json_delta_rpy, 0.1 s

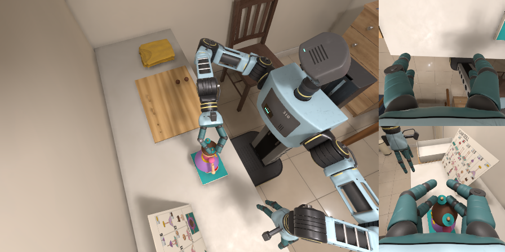R 480 62 325, 25 84 -47, 96 -29 0, 16, tips 19 -16 131, 19 16 131, -19 16 131, -19 -16 131. L 377 362 211, 0 0 -100, 0 -100 0, 112, tips 19 66 131, 19 -66 131, -19 -66 131, -19 66 131. Base. Camera 635 244 945, -16 -43 -89, -92 39 -2

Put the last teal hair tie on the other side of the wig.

{"right": {"grip": 0.21, "thumb": {"thumb_x": 0.0, "thumb_y": -5.8, "thumb_z": -0.1}, "index": {"index_x": 0.0, "index_y": 5.7, "index_z": -0.1}, "middle": {"middle_x": 0.0, "middle_y": 5.0, "middle_z": -0.2}, "ring": {"ring_x": 0.0, "ring_y": -5.1, "ring_z": 0.0}}}
